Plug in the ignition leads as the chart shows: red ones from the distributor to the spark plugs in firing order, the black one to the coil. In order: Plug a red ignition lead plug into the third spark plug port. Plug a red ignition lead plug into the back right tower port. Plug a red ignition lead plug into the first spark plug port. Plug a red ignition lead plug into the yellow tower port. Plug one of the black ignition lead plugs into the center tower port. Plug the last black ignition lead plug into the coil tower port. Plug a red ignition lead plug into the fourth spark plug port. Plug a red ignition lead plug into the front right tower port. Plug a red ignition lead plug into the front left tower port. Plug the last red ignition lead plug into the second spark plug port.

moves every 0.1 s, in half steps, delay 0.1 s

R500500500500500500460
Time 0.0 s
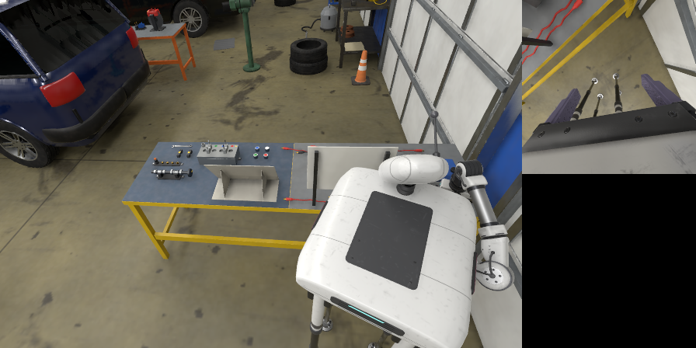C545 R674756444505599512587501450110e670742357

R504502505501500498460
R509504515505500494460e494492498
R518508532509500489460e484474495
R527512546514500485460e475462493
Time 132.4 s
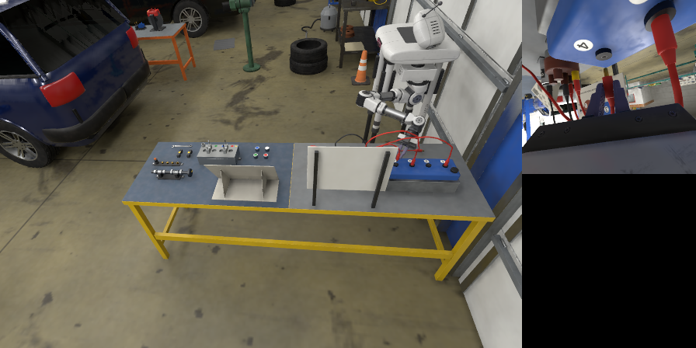C545 R675792560445558440574500433016e644751661

hold
hold
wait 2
R500510500
R501520498499500502500
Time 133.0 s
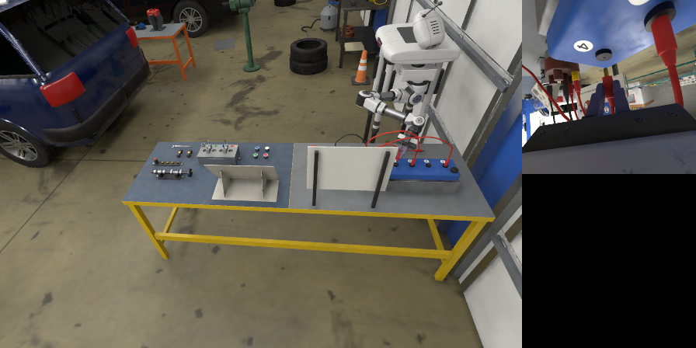C545 R675792560445558440574500433016e644751661

R501526498
R501526498
R500522500
R500516500
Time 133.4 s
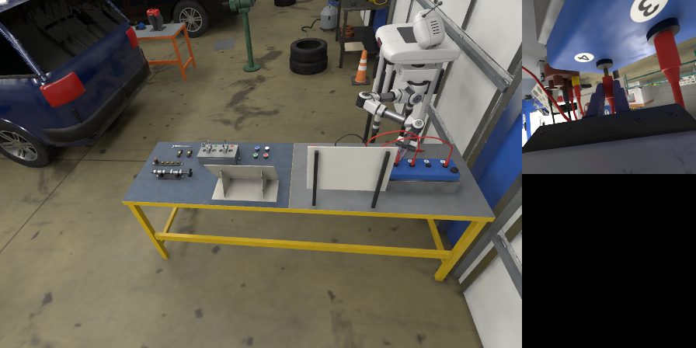C545 R675797560445558439574500433016e644753660

hold
hold
hold
R500518500503500500500
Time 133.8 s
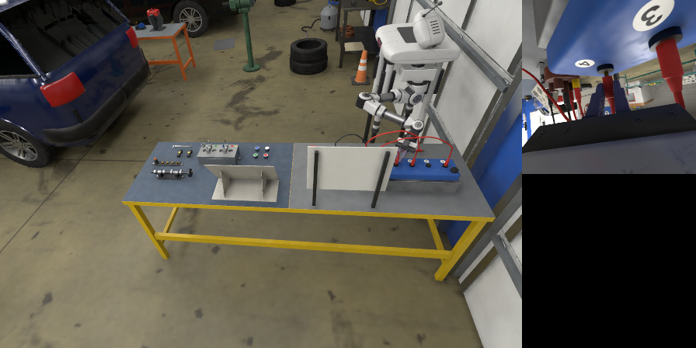C545 R675798560445557439574500433016e644754660

R500530500
R500530500505500496500
R500532500509498492500
R498526499510500490500
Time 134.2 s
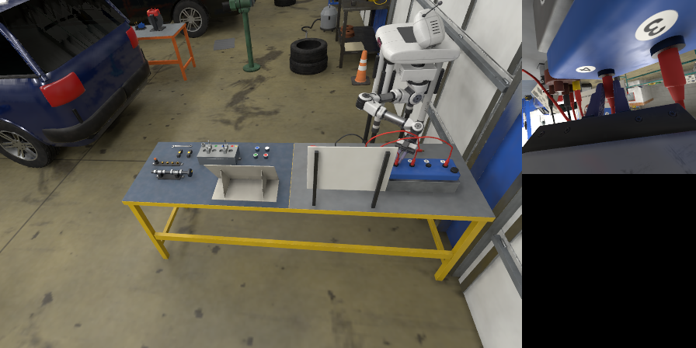C545 R675801560445557439574500433016e644755660

R498526499513500490500
hold
hold
R500510500504500498500e499506502
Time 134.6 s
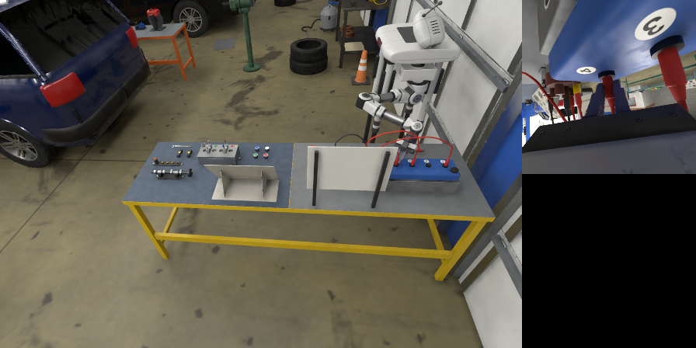C545 R675801560447561441574500433016e644755660

R500498500502500501500e498502503
R500496500
R500496500500500500500
hold
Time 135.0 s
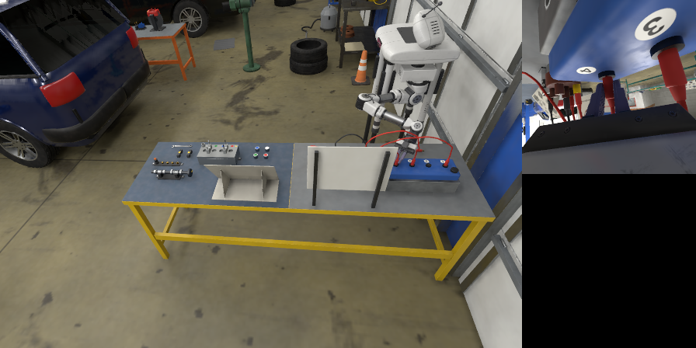C545 R675801560447561442574500433016e644755660

hold
R502496501499500502514
hold
hold
hold
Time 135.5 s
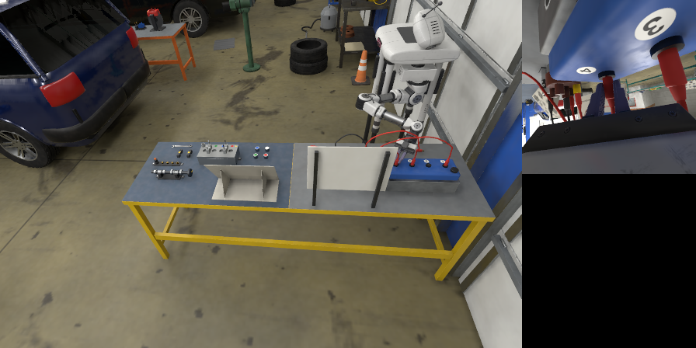C545 R675801560447561441574500433029e644755660

hold
hold
R502496504
R509488512
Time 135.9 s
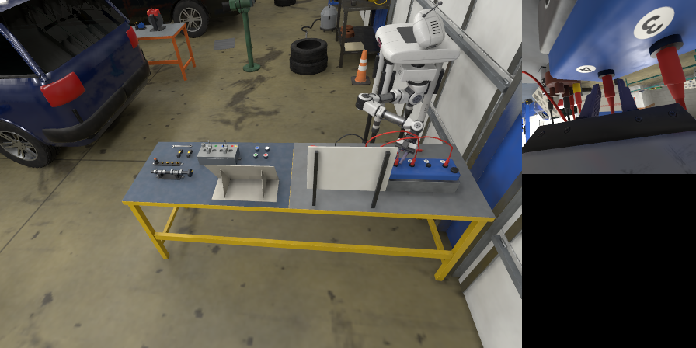C545 R675800560447561441574500433030e644755660

R518480526501502498508
R523474546500508497500
R516478561500518497500
R501488567501526496500
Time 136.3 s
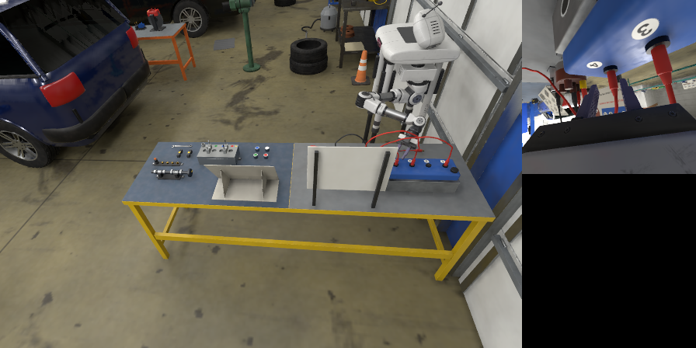C545 R679795570444562445570499428038e644752662

R475500564501530493500e499472527
R445508561501532493500e495474549
R425512564501532493500
R413514567501532493500
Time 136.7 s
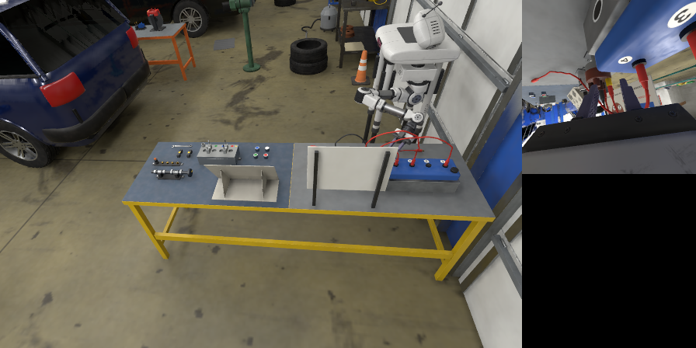C545 R668797583436565459551496414038e643749672

R407516565501532493500
R405516561502532494500e499514573
R402516555502532494500e501516567
R399516548501532493500e503516558
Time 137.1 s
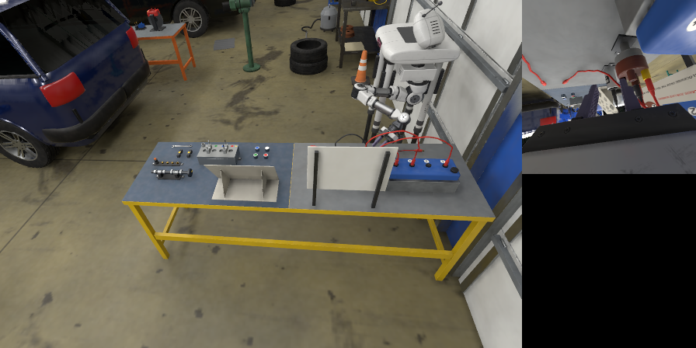C545 R647800596432569476529495404038e642751689

R397516544501532493500
R399516543501532493500
R399516543501532493500
R397516542499532494500e503514522
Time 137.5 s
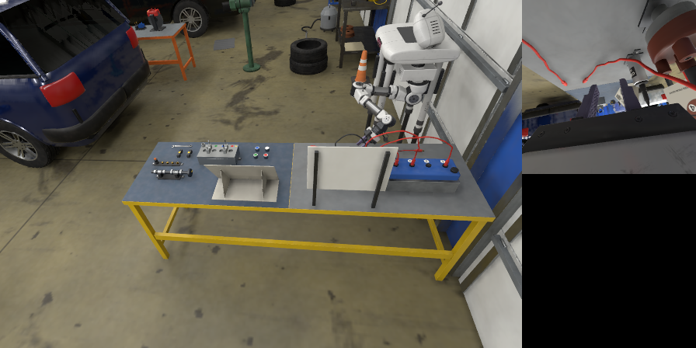C545 R624803605432573492505494400038e643753698

R399516543501532496500e501514511
R400516541502532494500e499516504
R400516541501532493500
R400516541501532493500
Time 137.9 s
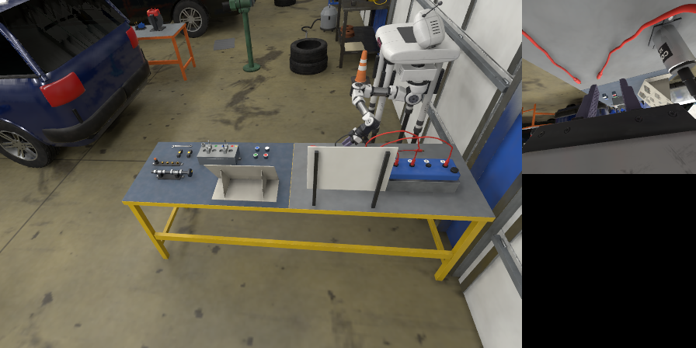C545 R602807614436576509480495402038e643757699

R401516540499532494500
R402516538499532494500
R404520539502532494500e494518468
R409526539502532494500
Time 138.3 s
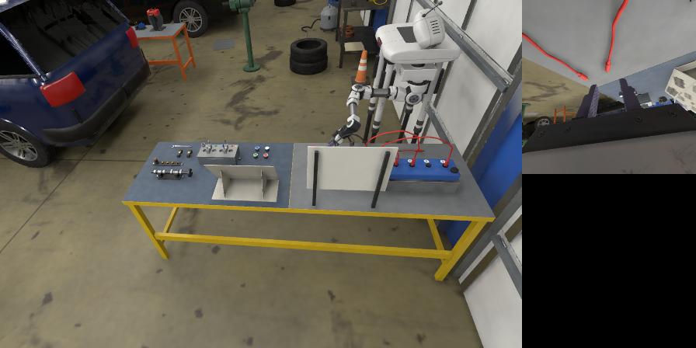C545 R579811623445579525456497410038e642759694

R419536536501530496500
R431550533501528496500
R450552525501522496500
R469544514500514497500
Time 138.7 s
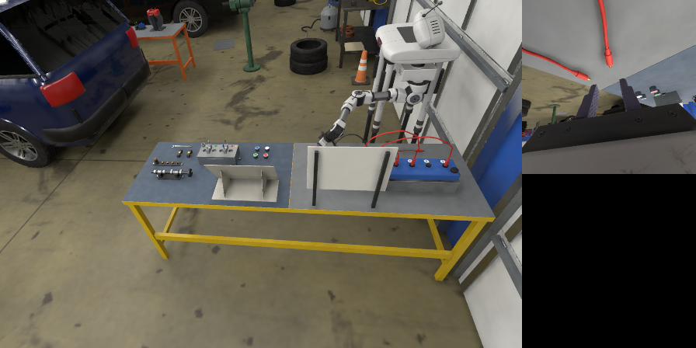C545 R564821630455582536438500422038e641765684

R485532506
R496520502
R500510497499500502500
hold
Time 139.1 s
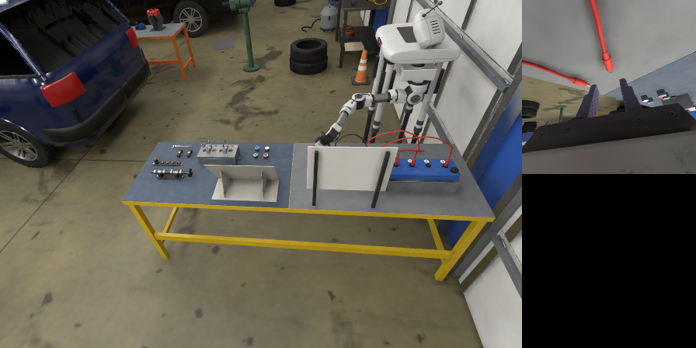C545 R562826631456582537435500424038e641767682

hold
hold
hold
R499512502
R496528502
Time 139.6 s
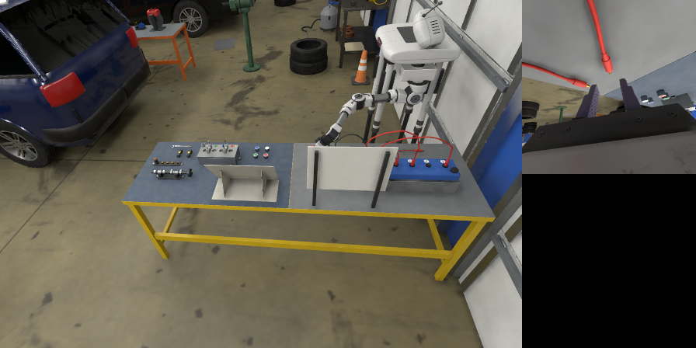C545 R562827631456582537436500424038e641768682

R492544501
R492554501
R492550504
R494538505500498500462
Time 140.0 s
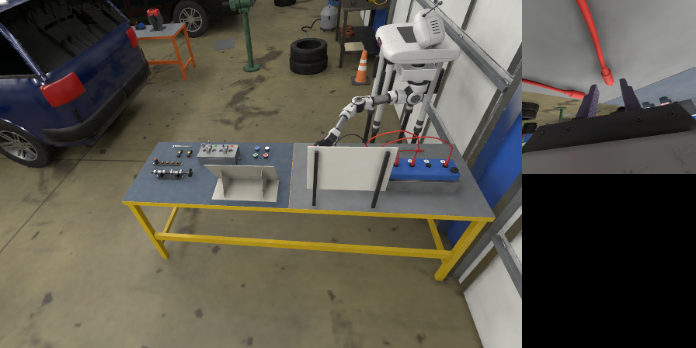C545 R560837631456582537435500424038e642773679

R496524505
R496512502
R497504500
hold
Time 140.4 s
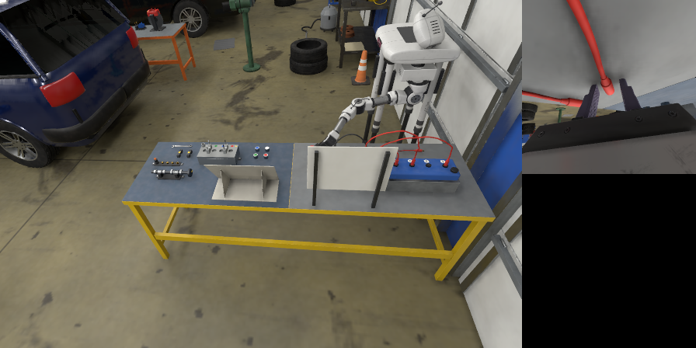C545 R559840632456582537436500423023e642775679

hold
hold
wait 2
R504488498
R508474493498502499500e501494508
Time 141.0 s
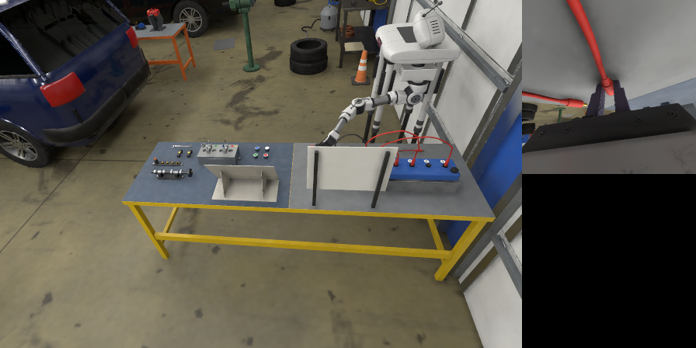C545 R559840632456582537436500423017e642774679

R513458487491504495500
R519446482485506491500
R526436477478508486500
R532436472472510484500
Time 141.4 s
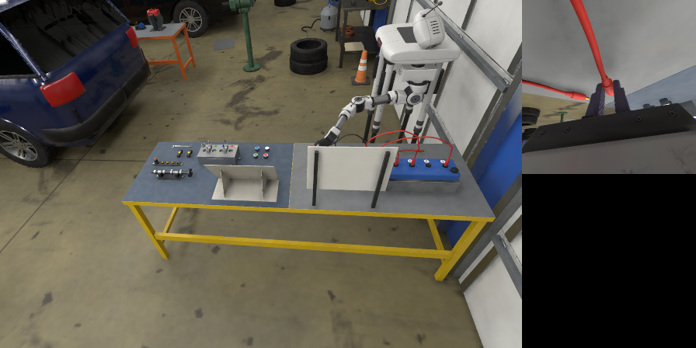C545 R563830629461587531434497425017e642770682

R534438466469512481500
R538442464468514480500
R545448459468512480500
R550454452469512481500
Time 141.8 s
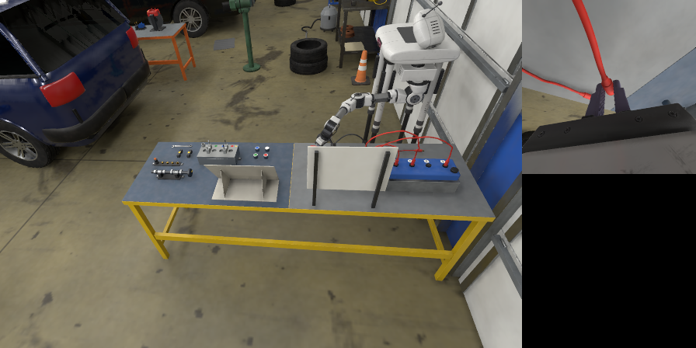C545 R571817621476596512426490433017e641766686

R552458449469512481500
R552460449469512481500
R553460448468512480500
R554460446468512480500
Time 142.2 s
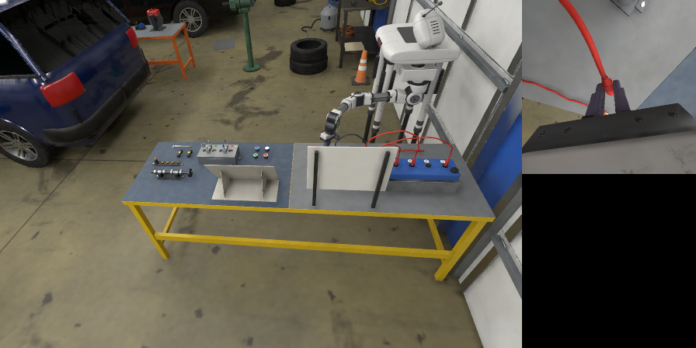C545 R583807611490599491419487443017e642767688

R553458448469512481500e500522503
R553456448469512481500
R552458446468512480500
R550456448468512480500
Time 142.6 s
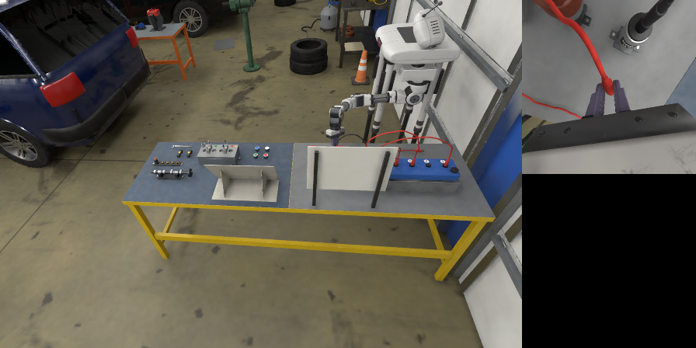C545 R595798599503595468412487454017e642772689

R555460449469512481500
R558464451468512483500
R561474454468512483500
R564482456468512480500
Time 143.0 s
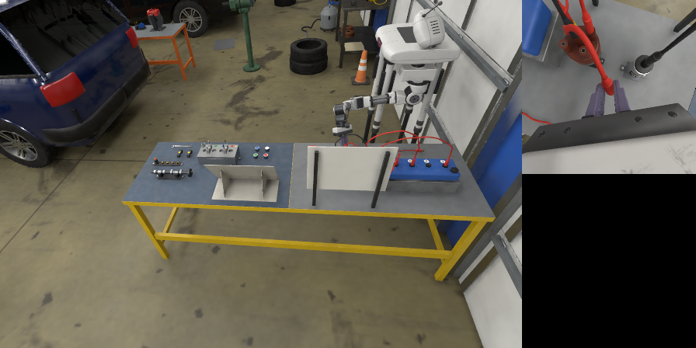C545 R607789589512583446407490465017e643779692

R564490453468510480500
R556496450469510481500
R540502448472510484500
R524508450477510487500
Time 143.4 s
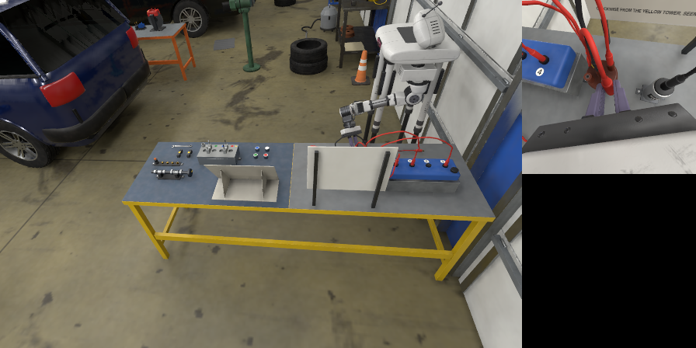C545 R620787579518567427403497474017e647792692

R511512466485506491500
R506514482491502495500
R502512494
R500508497
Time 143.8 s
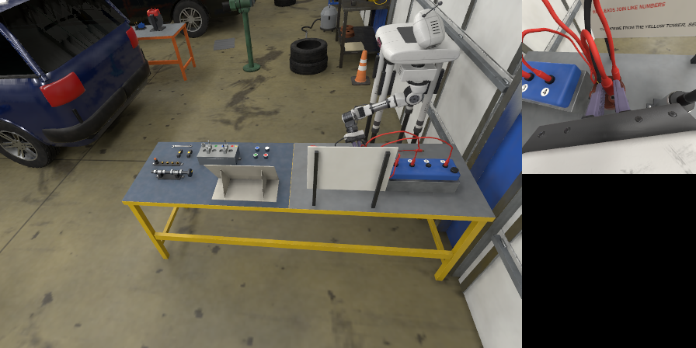C545 R623790572519558420403501478017e649798691

hold
hold
hold
R502512501
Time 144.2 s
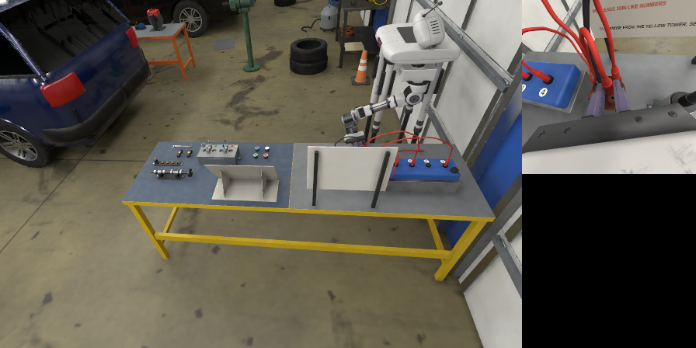C545 R623790572519558420403500477017e649798691

R503526502
R504530501
R503530500
R500526500
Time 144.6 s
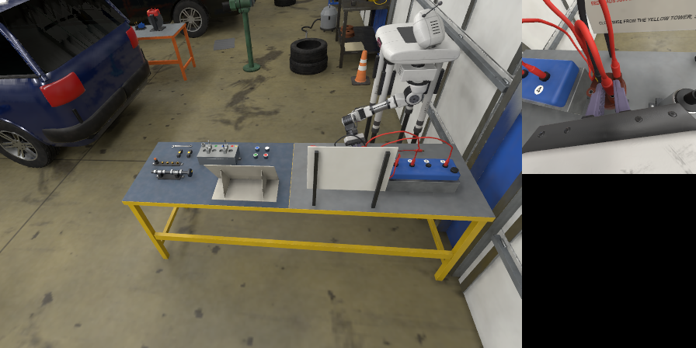C545 R623796573519558420403500477017e651802692

R498520499
R498514499
hold
hold
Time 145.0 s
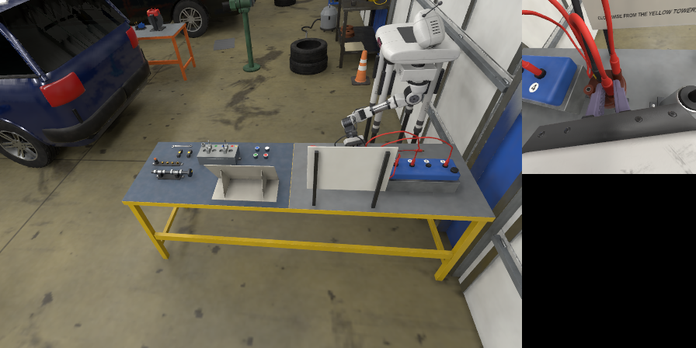C545 R623798573519557420403500477017e651803692

hold
R500516500
R500528500
R500532500506500499500
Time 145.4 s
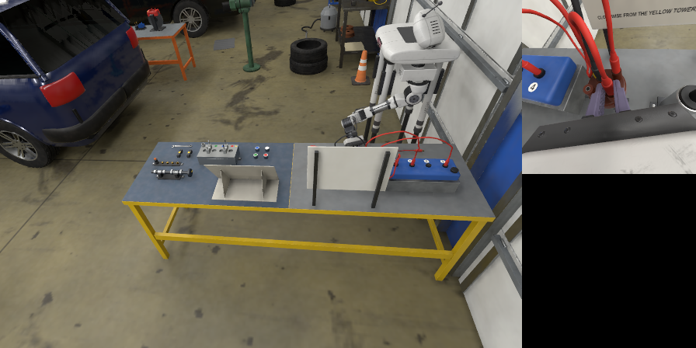C545 R623799573518556419403500478017e652805692

R501532498513500500500
R501528498516500502500
R501528496519500502500
hold
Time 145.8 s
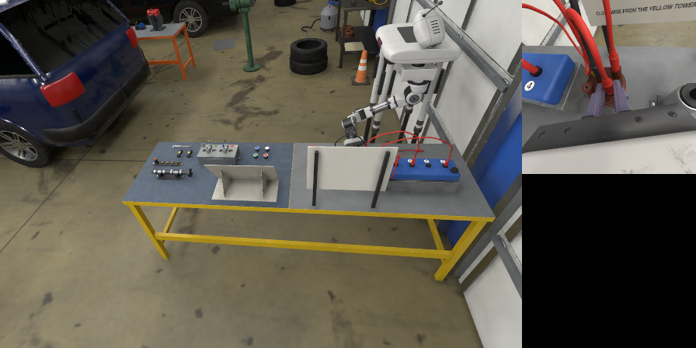C545 R623800573517560422402500478017e651802692

hold
R500520497506500499500
R501512498
R501504498503500500500
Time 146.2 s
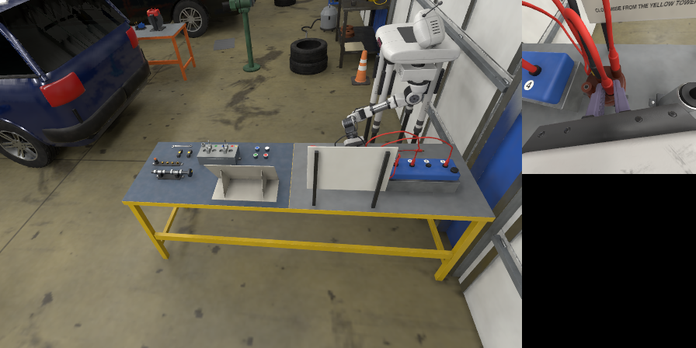C545 R623800573517561423402500478017e651802692

R500498500
R500496500500500500500
hold
hold
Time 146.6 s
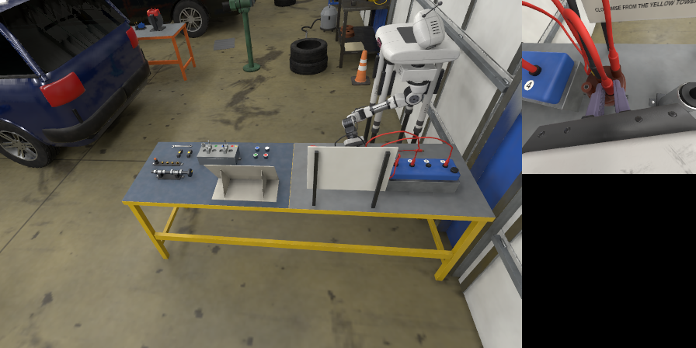C545 R623800573517561423402500478017e651802692

R500496500500500500513
hold
hold
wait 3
R499498504
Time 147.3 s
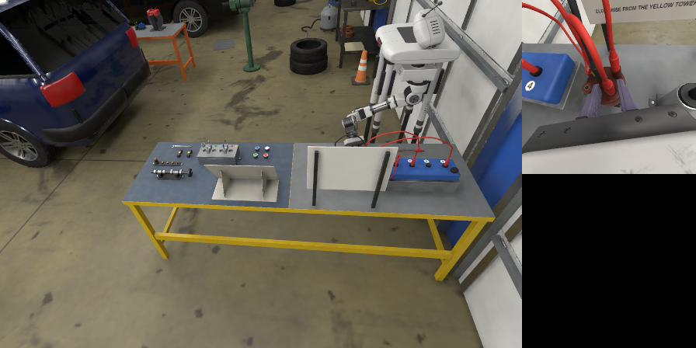C545 R623799573517561423402500478030e651801692

R497490513
R498488516e497488518
R498494509e490470525
Re486452532
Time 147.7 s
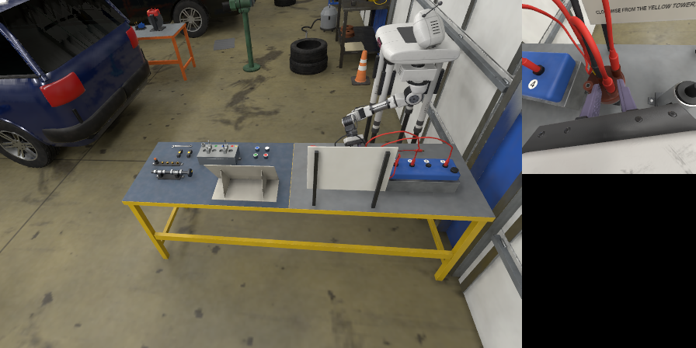C545 R623798575517561423402500478030e650798695

Re486444532
R499500502e487440530
Re489440527
R497494513502500501508e494448528
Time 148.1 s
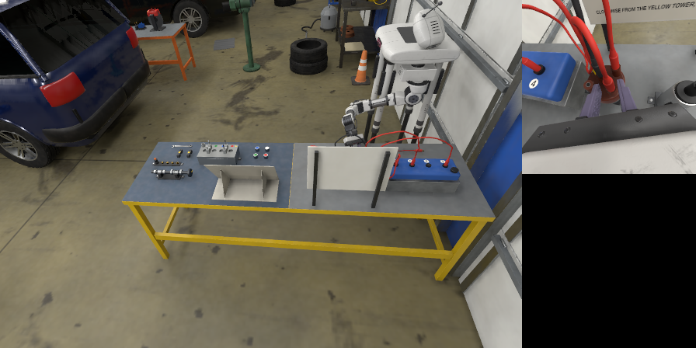C545 R623798575517561423402500478030e646785702

R496482535504498505500e500464533
R496480555508494509500
R497488563513488513500
R494498564519484518500
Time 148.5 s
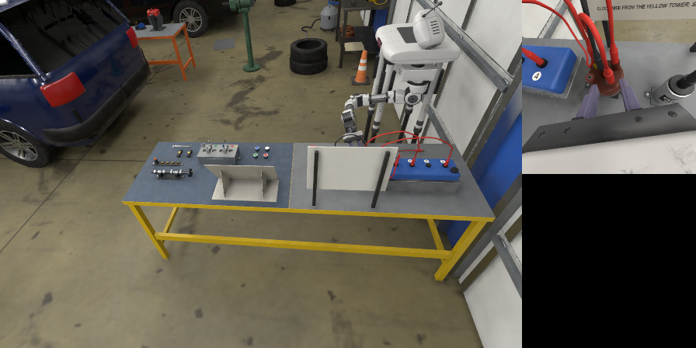C545 R622795584516565426403496475038e647778709

R485508562521482522500
R473516560523480523500
R465518559524480521500
R462518556523480523500
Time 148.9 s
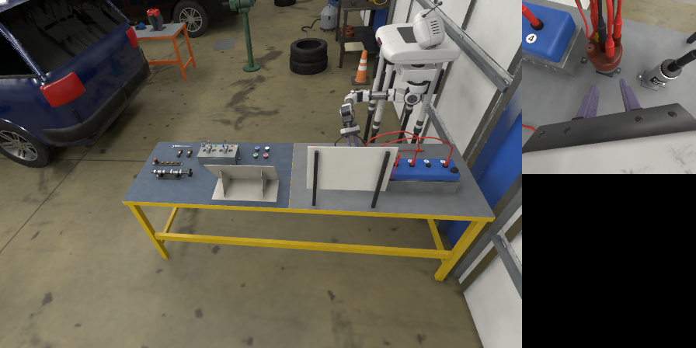C545 R617797597514579440409486460038e647771713

R459518557523482523500
R459518557521482522500
R456518557523482523500
R457518555523482523500
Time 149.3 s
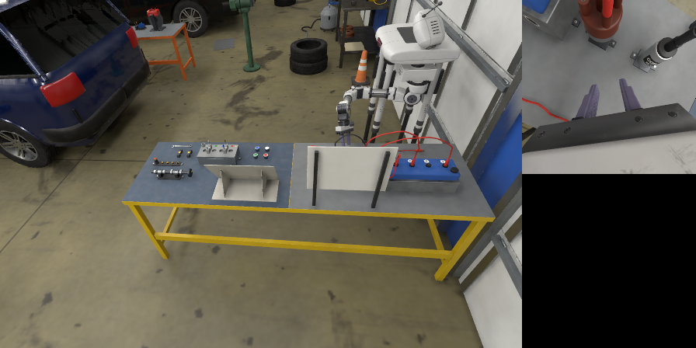C545 R608801609507589455419478445038e647766714

R457518555523482523500
R456518557523480523500
R456516557524480521500
R457516555523482523500
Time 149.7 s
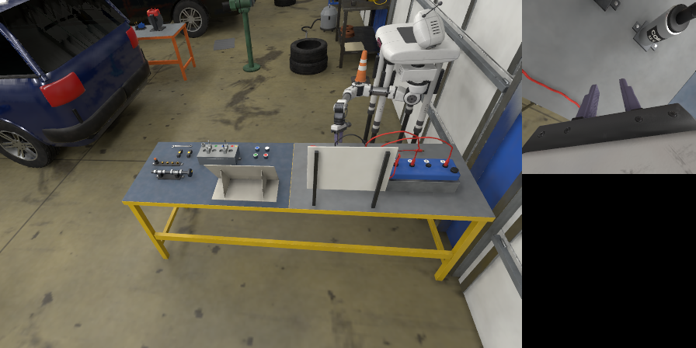C545 R598805622496596471432476430038e648761716

R457516555523482523500
R457514555523482523500
R454514556523482523500
R456514554523482523500
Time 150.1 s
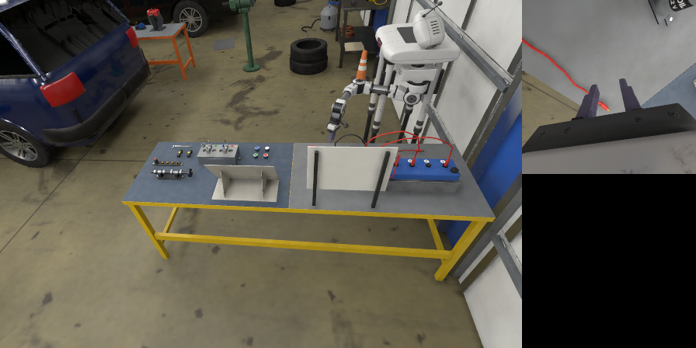C545 R589809634481597486447478418038e649757718

R456514554523482523500
R456514554523482523500
R457516553521482522500
R461524551523482523500
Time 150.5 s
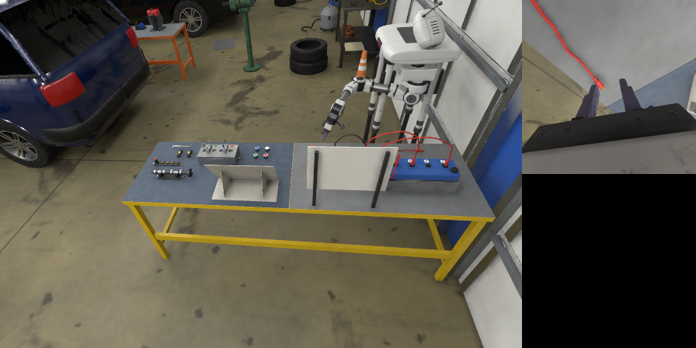C545 R579812645466594499463485408038e651754721

R463530547523482523500
R467534543521482522500
R473538538520484520500
R480538530515486517500
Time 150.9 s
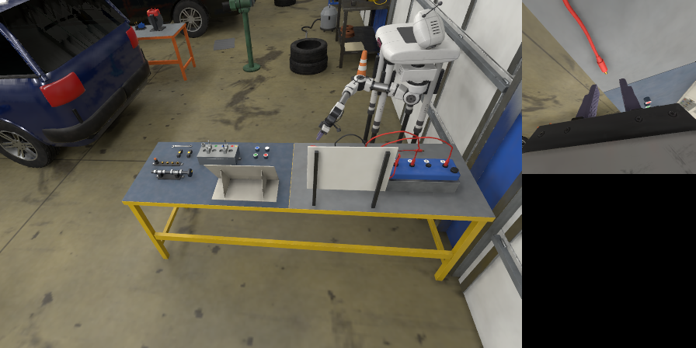C545 R571819655450586508477496403038e652755724

R488532519510492510500
R493524509505496506500
R496516502
R500510500500500500500
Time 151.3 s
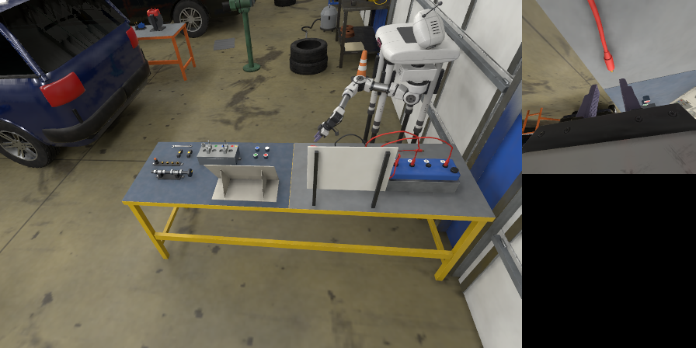C545 R568825659443582510483500401038e653757725

hold
hold
hold
R498512499
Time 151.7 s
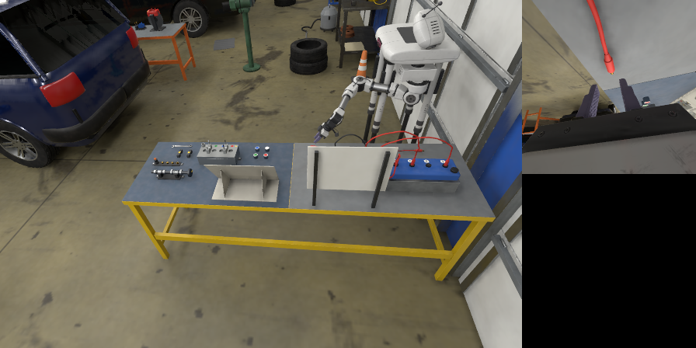C545 R568826659444582510483500401038e653757725

R495526496
R489544494e493532489
R488554493
R488552496
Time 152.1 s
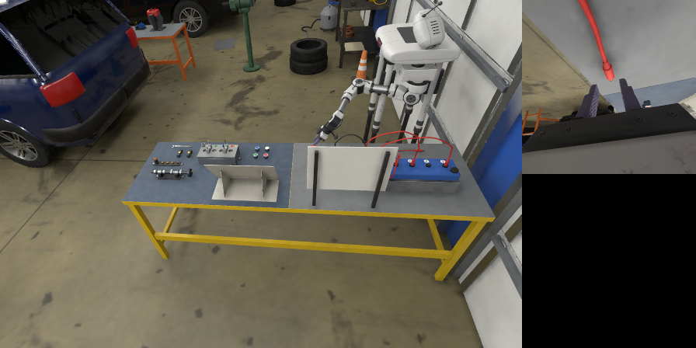C545 R566835658444582510483500401038e651763722

R491540498500500500462
R494524501
R497512500
hold
